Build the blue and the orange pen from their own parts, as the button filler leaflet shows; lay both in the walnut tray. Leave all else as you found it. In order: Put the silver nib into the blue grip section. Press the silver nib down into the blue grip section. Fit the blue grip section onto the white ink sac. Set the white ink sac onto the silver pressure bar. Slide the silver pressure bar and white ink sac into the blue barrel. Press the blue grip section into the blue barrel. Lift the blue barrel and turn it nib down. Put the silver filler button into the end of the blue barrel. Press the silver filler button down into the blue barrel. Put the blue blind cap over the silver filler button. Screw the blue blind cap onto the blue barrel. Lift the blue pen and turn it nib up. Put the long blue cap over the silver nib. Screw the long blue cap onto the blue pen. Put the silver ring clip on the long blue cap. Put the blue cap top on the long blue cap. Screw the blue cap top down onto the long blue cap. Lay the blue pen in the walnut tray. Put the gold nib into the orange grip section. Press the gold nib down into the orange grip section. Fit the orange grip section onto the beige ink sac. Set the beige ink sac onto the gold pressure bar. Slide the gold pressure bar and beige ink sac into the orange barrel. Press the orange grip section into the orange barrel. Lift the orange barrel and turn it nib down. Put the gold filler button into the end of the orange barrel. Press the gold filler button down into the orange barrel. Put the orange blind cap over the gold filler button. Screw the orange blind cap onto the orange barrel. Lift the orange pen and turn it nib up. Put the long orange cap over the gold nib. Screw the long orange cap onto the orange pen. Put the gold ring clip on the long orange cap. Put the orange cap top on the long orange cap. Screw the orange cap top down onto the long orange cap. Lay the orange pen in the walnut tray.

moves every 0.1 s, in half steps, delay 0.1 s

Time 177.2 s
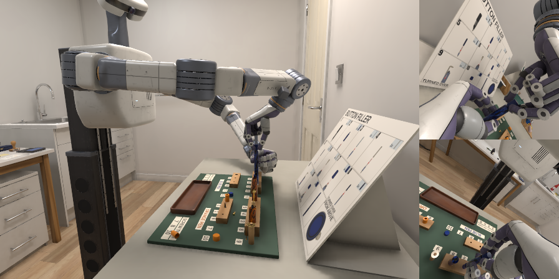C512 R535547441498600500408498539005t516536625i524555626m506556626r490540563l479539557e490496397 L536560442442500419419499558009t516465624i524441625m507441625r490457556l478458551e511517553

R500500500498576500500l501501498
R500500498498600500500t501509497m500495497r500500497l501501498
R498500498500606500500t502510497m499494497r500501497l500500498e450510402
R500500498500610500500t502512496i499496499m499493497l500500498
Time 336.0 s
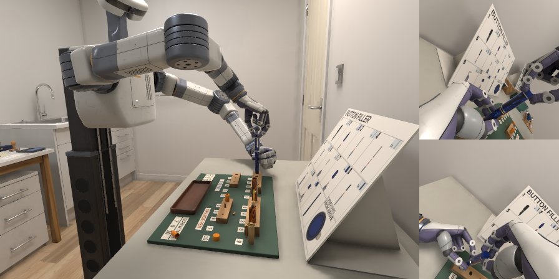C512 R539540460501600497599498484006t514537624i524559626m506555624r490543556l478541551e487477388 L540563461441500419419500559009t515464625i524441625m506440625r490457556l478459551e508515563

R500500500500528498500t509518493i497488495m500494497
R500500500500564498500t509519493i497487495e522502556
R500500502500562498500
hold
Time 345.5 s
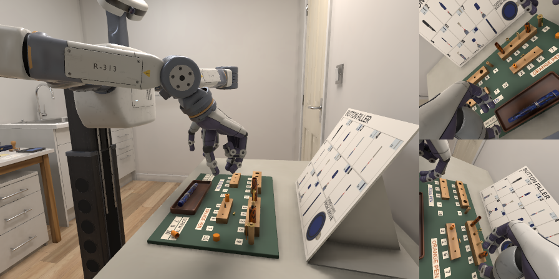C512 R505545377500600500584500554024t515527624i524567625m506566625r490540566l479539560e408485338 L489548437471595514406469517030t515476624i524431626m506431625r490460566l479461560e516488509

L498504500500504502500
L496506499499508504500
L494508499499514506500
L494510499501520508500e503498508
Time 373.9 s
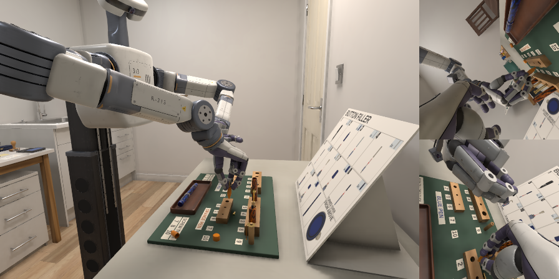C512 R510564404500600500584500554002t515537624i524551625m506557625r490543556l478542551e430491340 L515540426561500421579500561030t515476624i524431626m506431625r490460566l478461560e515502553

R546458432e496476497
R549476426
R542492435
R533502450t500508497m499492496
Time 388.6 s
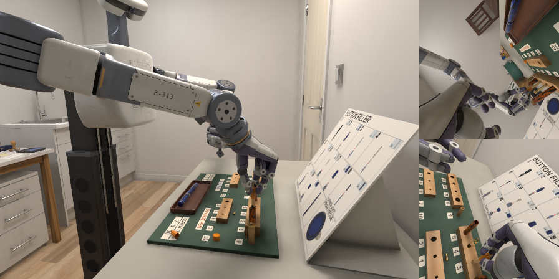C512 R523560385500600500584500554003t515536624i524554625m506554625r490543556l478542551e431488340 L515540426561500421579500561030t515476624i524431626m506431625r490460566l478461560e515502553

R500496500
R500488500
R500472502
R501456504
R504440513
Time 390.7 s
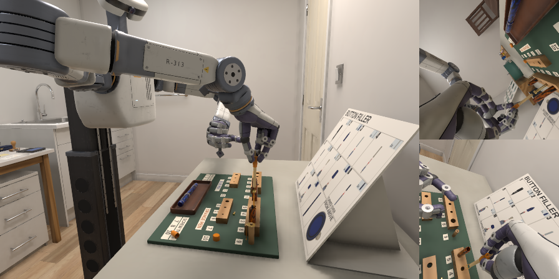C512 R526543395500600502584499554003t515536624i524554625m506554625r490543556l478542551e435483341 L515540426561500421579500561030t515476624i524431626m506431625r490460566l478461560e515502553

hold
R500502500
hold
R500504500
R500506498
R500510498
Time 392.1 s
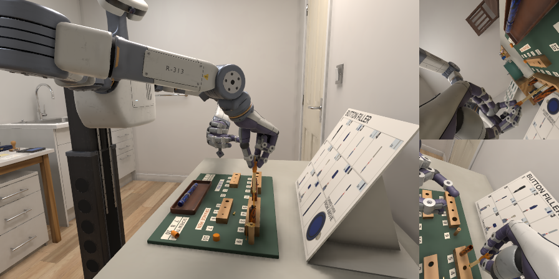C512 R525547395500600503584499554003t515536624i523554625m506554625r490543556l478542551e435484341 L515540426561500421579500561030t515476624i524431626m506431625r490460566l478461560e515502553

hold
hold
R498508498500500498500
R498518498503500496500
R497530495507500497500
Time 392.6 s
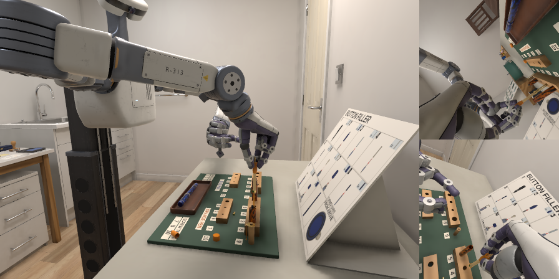C512 R525548395501600503584497554003t515536624i523554625m506554625r490543556l478542551e434485341 L515540426561500421579500561030t515476624i524431626m506431625r490460566l478461560e515502553

R497536493507502497500
R499536496504508499500
R500530498502516498500
R498520502502530498500
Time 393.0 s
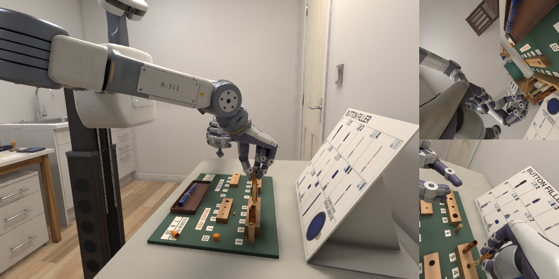C512 R525556394503600507587494548003t515536624i523554625m506554625r490543556l478542551e433488341 L515540426561500421579500561030t515476624i524431626m506431625r490460566l478461560e515502553

R498512502500542500500
R498508502500548500500e502496500
R500508500500548500500e508502503
R502504500500542498500e508508503
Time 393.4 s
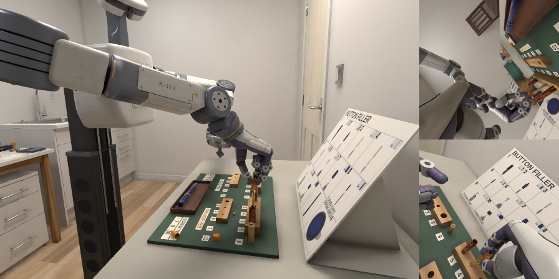C512 R525558394505600506597494522003t515536624i523554625m506554625r490543556l478542551e433488341 L515540426561500421579500561030t515476624i524431626m506431625r490460566l478461560e515502553

R502502500500530500500
R500500500500516500500
hold
R500500500
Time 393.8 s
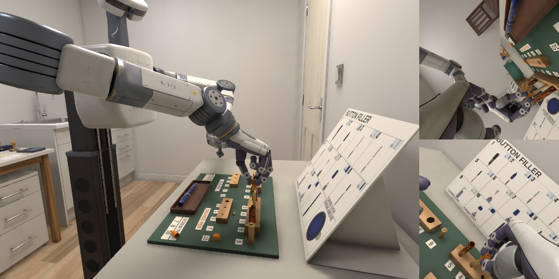C512 R525558394506600505600494504003t515536624i523554625m506554625r490543556l478542551e434489341 L515540426561500421579500561030t515476624i524431626m506431625r490460566l478461560e515502553

hold
Rt501508498i499496498m500496498
Rt500503499i500499499m500499499
Rt500499500i500501500m500501500
Rt500497500i500503500m500503500
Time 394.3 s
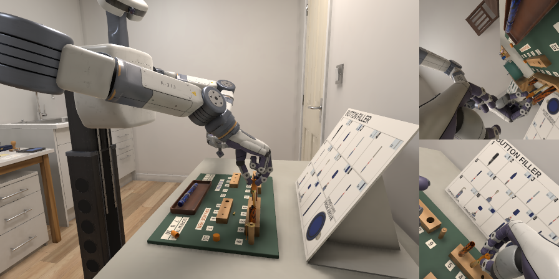C512 R525558394506600505600494504005t515535624i523554625m506555625r490543556l478542551e434489341 L515540426561500421579500561030t515476624i524431626m506431625r490460566l478461560e515502553

Rt500495500i500505500m500505500
Rt500491500i500512500m500512500r500498504l501498503
Rt500495500i500509500m500509500l500499503
Rt500498500m500505500r500498507l500499504
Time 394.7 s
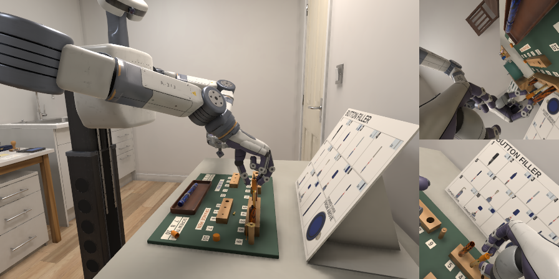C512 R525558394506600505600494504023t515527625i523565625m506565625r490542559l478541553e434489341 L515540426561500421579500561030t515476624i524431626m506431625r490460566l478461560e515502553

Rr500500504l500499502
Ri501500500r500500504l501497504
Rr500500502l501498503
Rr500500502
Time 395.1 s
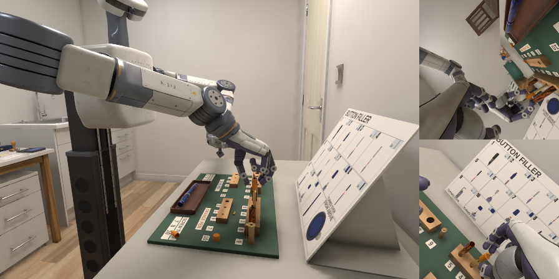C512 R525558394506600505600494504023t515528624i524566625m506566625r490541563l479539557e434489341 L515540426561500421579500561030t515476624i524431626m506431625r490460566l478461560e515502553

R500502500r500500502l500500502
R502508500497504504500
R502514500495506507500r500499501l500501501
R502516500493508509500
R502516500495508507500
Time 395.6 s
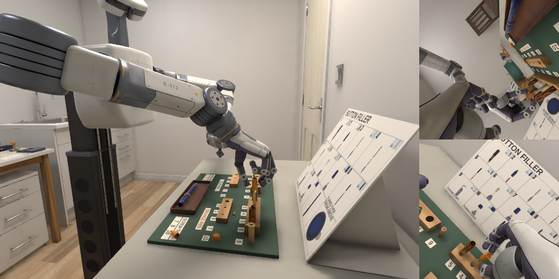C512 R525560394504600503600496502023t515528624i524566625m506566625r490541566l478538559e436490342 L515540426561500421579500561030t515476624i524431626m506431625r490460566l478461560e515502553

R502510500497504504500
R500504500
hold
hold
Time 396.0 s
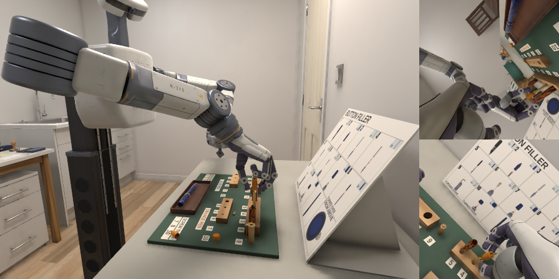C512 R525562394500600500600500499023t515528624i524566625m506566625r490540566l478539559e438490343 L515540426561500421579500561030t515476624i524431626m506431625r490460566l478461560e515502553

R500504502
R500510502500500502500
R500512502
R498510500
R498506500
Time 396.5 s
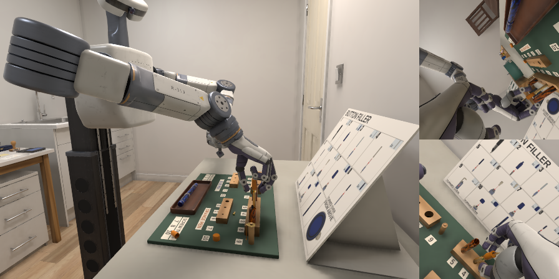C512 R525563394500600500600500499023t515528624i524566625m506566625r490540566l478539559e439491343 L515540426561500421579500561030t515476624i524431626m506431625r490460566l478461560e515502553

hold
hold
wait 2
Rt500505500i500496500m500495500
hold
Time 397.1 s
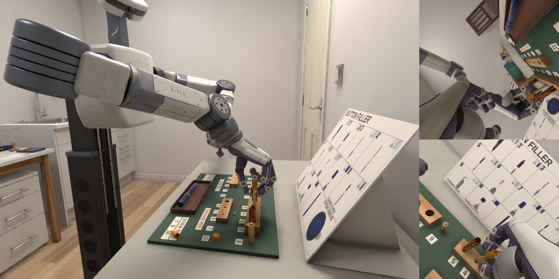C512 R525564394500600500600500499023t515528624i524565625m506566625r490540566l478539559e439491343 L515540426561500421579500561030t515476624i524431626m506431625r490460566l478461560e515502553

Rt500505500i500496500m500495500
Rt500505500i500495500m500495500
Rt500505500m500495500
Rt500505500i500495500m500495500
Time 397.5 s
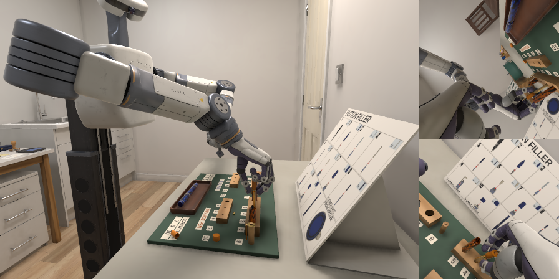C512 R525564394500600500600500499008t515535625i524559625m506558625r490540566l478539559e439491343 L515540426561500421579500561030t515476624i524431626m506431625r490460566l478461560e515502553

Rt500505500i500495500m500495500
Rt500505500i500495500m500494500
Rt500500499i499495500m500500499
Rt500505498i499499499m500498498
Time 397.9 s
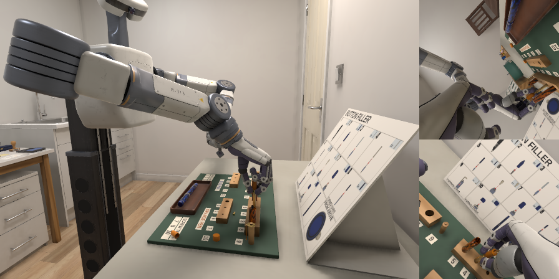C512 R525564394500600500600500499003t515537625i525555626m506554626r490540566l478539559e439491343 L515540426561500421579500561030t515476624i524431626m506431625r490460566l478461560e515502553

Rt501510496i499498498m500497497r500500498l500500498
Rr500500497l501500497
Rt501507498i499498499m500496499r500500497
Rt500505499i499496499r500500497l501501498
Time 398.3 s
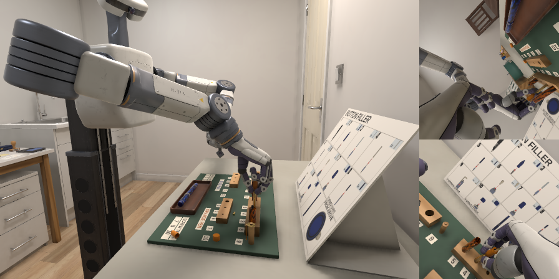C512 R525564394500600500600500499000t515540624i524556625m506554625r490540564l479539557e439491343 L515540426561500421579500561030t515476624i524431626m506431625r490460566l478461560e515502553

Rm500497499r500500497l500500498
Rm500498499l500500498
hold
Rr500501498l500501499
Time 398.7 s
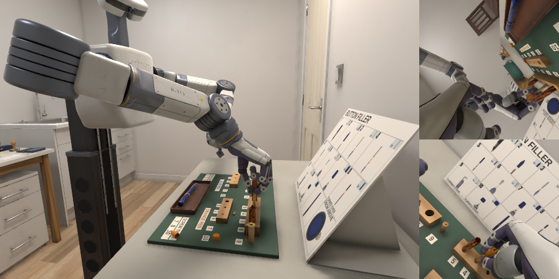C512 R525564394500600500600500499001t515539624i524555625m506554625r490540561l479540554e439491343 L515540426561500421579500561030t515476624i524431626m506431625r490460566l478461560e515502553

R500498500
R500492500
R500482500
R500470500500498500500
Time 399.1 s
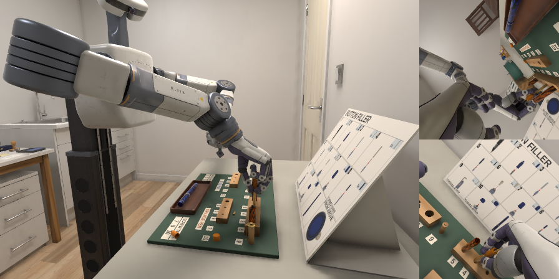C512 R525563394500600500600500499001t515539624i524555625m506554625r490541559l479540554e439491343 L515540426561500421579500561030t515476624i524431626m506431625r490460566l478461560e515502553

R502458502500488500500
R502444502500470500500
R501434506500452500500
R502432512500436500500
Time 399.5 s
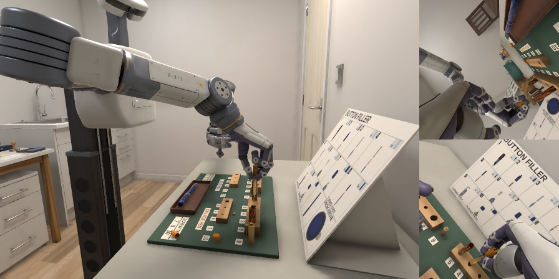C512 R525553394500600500599500513001t515539624i524555625m506554625r490541559l479540554e437487342 L515540426561500421579500561030t515476624i524431626m506431625r490460566l478461560e515502553

R505436521500428500500
R508448529500432498500t501507498r499501499l500500499
R509464536502442498500t501508498l500501499
R506486529502464500500t501509497i499495498m500497498r500501498l500501498e527496510
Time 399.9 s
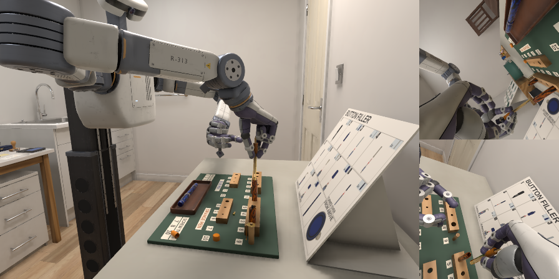C512 R526541399501600500582500558000t515539624i524555625m506554625r490541559l478541553e437483342 L515540426561500421579500561030t515476624i524431626m506431625r490460566l478461560e515502553

R504500517500484502500t501505498i499496499m500498499e517494507
R501502508500494500500r500501500l501500500
Rr500500501
hold
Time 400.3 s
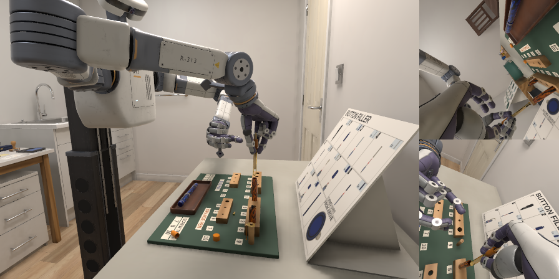C512 R527540403500600500574500567001t515539624i524555626m507554625r490542558l479541552e441482344 L515540426561500421579500561030t515476624i524431626m506431625r490460566l478461560e515502553

hold
R498502498505500497500
R497504493509500493500
R495506493509500495500
R497506495507500497500
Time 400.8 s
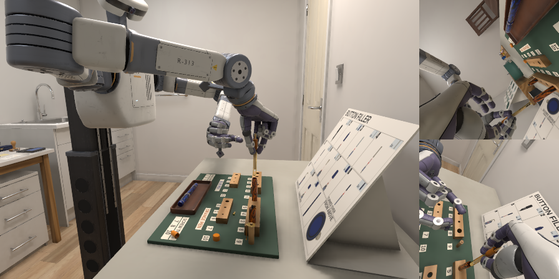C512 R527541402503600504574495567001t515539624i524555626m507554625r490542558l479541552e438484342 L515540426561500421579500561030t515476624i524431626m506431625r490460566l478461560e515502553

R500504498504500499500
hold
hold
hold
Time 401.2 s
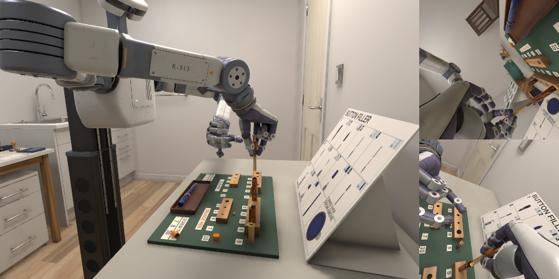C512 R527541402504600507574492567001t515539624i524555626m507554625r490542558l479541552e437485342 L515540426561500421579500561030t515476624i524431626m506431625r490460566l478461560e515502553

R498500500
R498502500500500498500
hold
R500504500
R500508500
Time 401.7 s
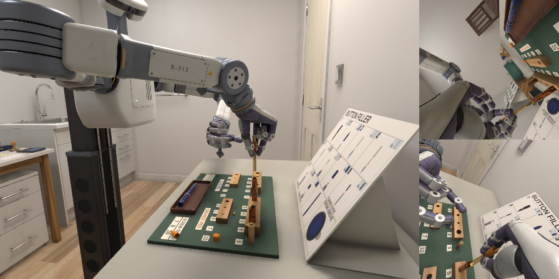C512 R526541402505600507574492567001t515539624i524555626m507554625r490542558l479541552e437485342 L515540426561500421579500561030t515476624i524431626m506431625r490460566l478461560e515502553

R500510500
R500510500
R500508500
hold
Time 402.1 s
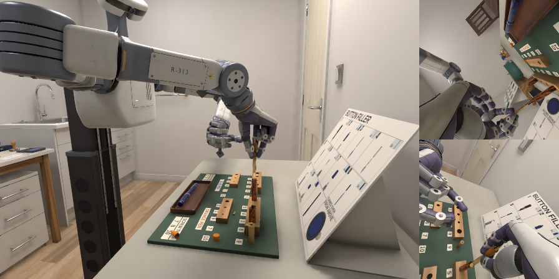C512 R526543402505600507574492567000t515539624i524555626m507554625r490542558l479541552e437486342 L515540426561500421579500561030t515476624i524431626m506431625r490460566l478461560e515502553

R500506500t500506498i498495498m499497499
R500506500500500500500t501507498r500501499
Rl500500499
Rt501507498r500501498
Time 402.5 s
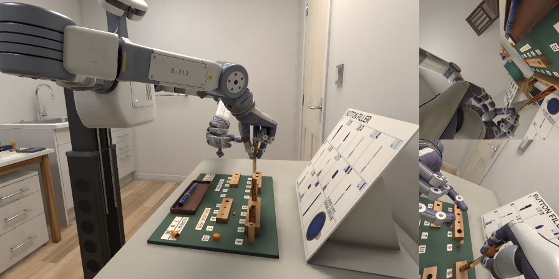C512 R526543402505600507574491567000t515540624i524555625m506554625r490542558l479541552e437486342 L515540426561500421579500561030t515476624i524431626m506431625r490460566l478461560e515502553

hold
R498500498
R498498498
R500496500
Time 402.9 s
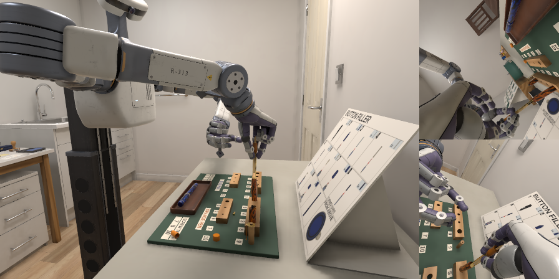C512 R526543402505600507574492567000t515540624i524555625m506554625r490543556l479541551e436486342 L515540426561500421579500561030t515476624i524431626m506431625r490460566l478461560e515502553

Rt500505499
R502498500t500504499i499496498m501498499r499500500
R500498500r499500501l500500501
hold
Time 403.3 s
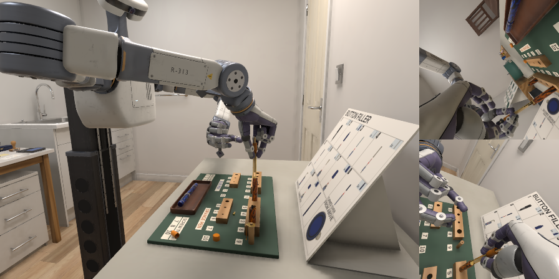C512 R526543402505600507574492567001t515539624i523555625m506554625r490543556l479541551e437486342 L515540426561500421579500561030t515476624i524431626m506431625r490460566l478461560e515502553

Rr500499501
hold
hold
R502500498502500502500
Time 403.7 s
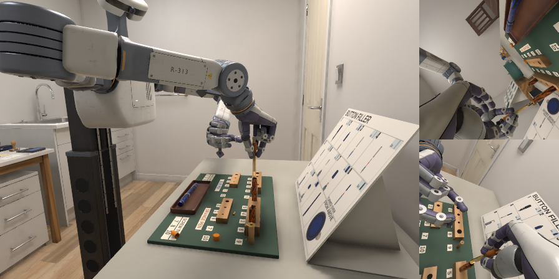C512 R526543402505600507574492567001t515538624i524555625m507554625r490542558l478541552e436486342 L515540426561500421579500561030t515476624i524431626m506431625r490460566l478461560e515502553

R505500497501500504500
R505500497501500504500
Ri500497499r500500501
R500500500
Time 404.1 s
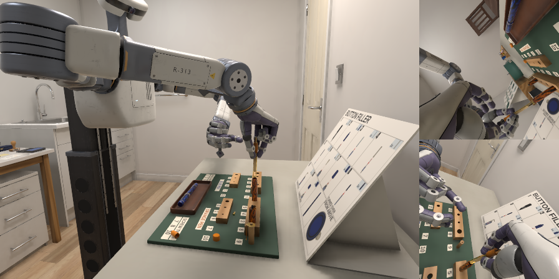C512 R527543402502600508574493567001t515538624i524555625m507554625r490542558l478541552e437486342 L515540426561500421579500561030t515476624i524431626m506431625r490460566l478461560e515502553

hold
hold
R500500502496500499500
R499500504492500499500
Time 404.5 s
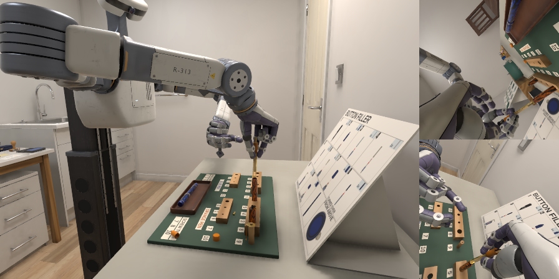C512 R527543402502600508574493567001t515539624i524554625m507554625r490542559l478541552e437486342 L515540426561500421579500561030t515476624i524431626m506431625r490460566l478461560e515502553

R497498504490500499500
R497498504490500499500
hold
R500500502498500500500
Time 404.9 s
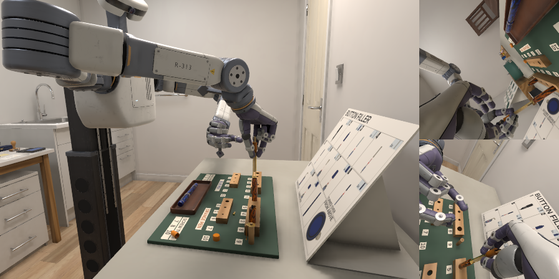C512 R526542402503600501574496567001t515539624i524554625m507554625r490542559l478541552e438484343 L515540426561500421579500561030t515476624i524431626m506431625r490460566l478461560e515502553

hold
hold
R500500502
R499500504502500500500
hold
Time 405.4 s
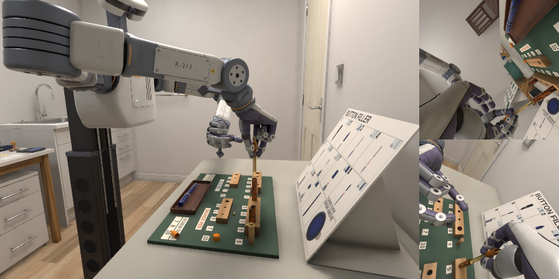C512 R526542402504600501574497567001t515539624i524554625m507554625r490542559l478541552e438484343 L515540426561500421579500561030t515476624i524431626m506431625r490460566l478461560e515502553

hold
hold
Rt501506498m499498499l501500501
R500500498
R502504498498500500500
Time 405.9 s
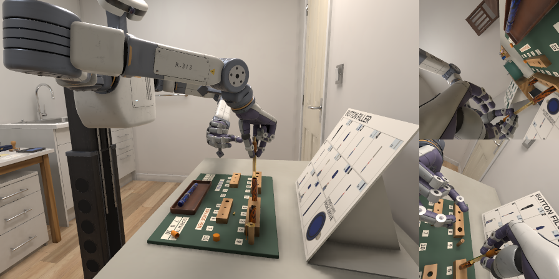C512 R526542403503600502574496567000t515539624i524555625m506554625r490542559l478541553e439484343 L515540426561500421579500561030t515476624i524431626m506431625r490460566l478461560e515502553

R502506498
R500510498
R500510498
R500506500
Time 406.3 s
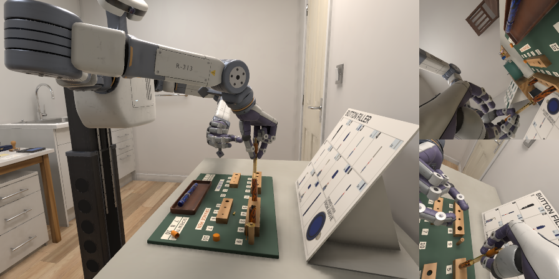C512 R527544402503600501574497567000t515539624i524555625m506554625r490542559l479541553e439485343 L515540426561500421579500561030t515476624i524431626m506431625r490460566l478461560e515502553

hold
hold
hold
R500498500
R500496500
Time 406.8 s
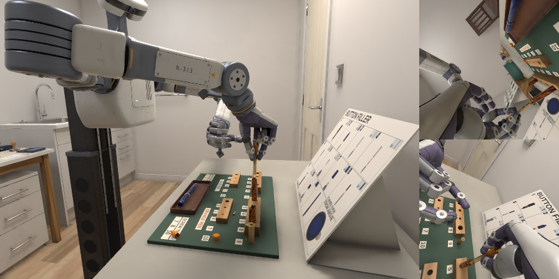C512 R527544402503600501574497567000t515539624i524555625m506554625r490542559l479541553e439485343 L515540426561500421579500561030t515476624i524431626m506431625r490460566l478461560e515502553

R500494500
R500494500
hold
hold
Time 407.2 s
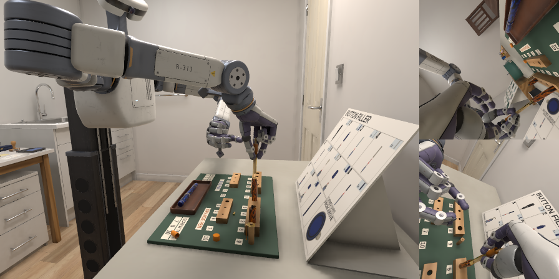C512 R527543402504600501574497567000t515539624i524555625m506554625r490542559l479541553e439485343 L515540426561500421579500561030t515476624i524431626m506431625r490460566l478461560e515502553

hold
R500504500
R500506500
R500508500
R500506500
